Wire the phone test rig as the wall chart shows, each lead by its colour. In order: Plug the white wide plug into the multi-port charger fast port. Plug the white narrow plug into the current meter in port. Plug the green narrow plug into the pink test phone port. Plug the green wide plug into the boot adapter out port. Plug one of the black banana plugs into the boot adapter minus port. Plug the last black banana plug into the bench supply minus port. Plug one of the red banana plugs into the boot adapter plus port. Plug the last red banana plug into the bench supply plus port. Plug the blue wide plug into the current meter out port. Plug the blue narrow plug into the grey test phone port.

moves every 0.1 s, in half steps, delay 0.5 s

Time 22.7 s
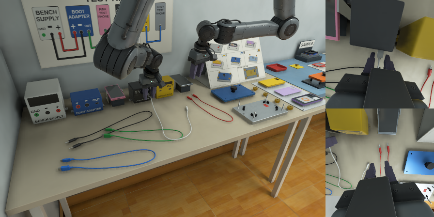C532 R539602492490599514579500561029e633545502 L484627485490597523591500541029e469546391

R481542462489540497500 L504472493
R480546464489540499500 L506470490
R478550465487540499500 L505470488
R481550470487532499500 L505474488
R490544480492520500500 L506480490
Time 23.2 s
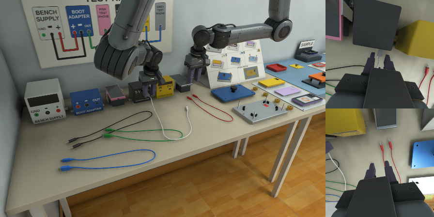C532 R535610485497599511593499536029e624549499 L484621484490597523591500541029e471546389

R495530491496510501500 L503486495501500502500
R498512499498504501500 L503494497
hold
L500500500
hold
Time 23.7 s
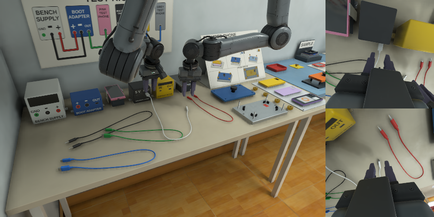C532 R530623476500600501600500505029e618553482 L485614481490597524591500541029e474547385

hold
hold
R500516500500498500500
R501532502500496500500
R500538500500494500500
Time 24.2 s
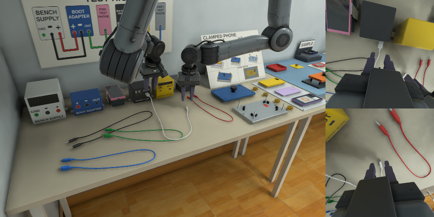C532 R530625476500600500600500503029e617553480 L486613481489597524591500541029e474547384

R501536502
R500526500501498502500
R500516500
R502508499
hold
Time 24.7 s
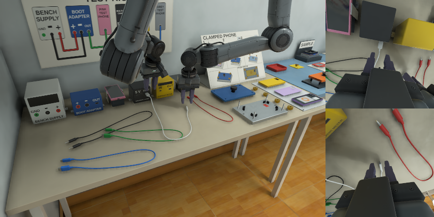C532 R530630476500600500600500506029e616553478 L486613481489597524591500541029e474547384

R500500500
R500500500500500500471
hold
R500500500
hold
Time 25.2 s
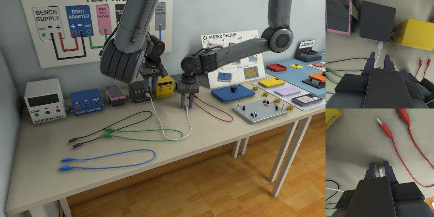C532 R530635476500600500600500507029e616553476 L486613481489597524591500541029e474547384

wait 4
R496472501499496504500 L509488489507500488500e506496476
R489444499499492513500 L520476476515500477500e511492449
R480438495497488526500 L529476463519500470500e506480430
R471442493496482536500 L534480457523500463500e499468419
R465450495498478540500e542482449 L536482457527500462500
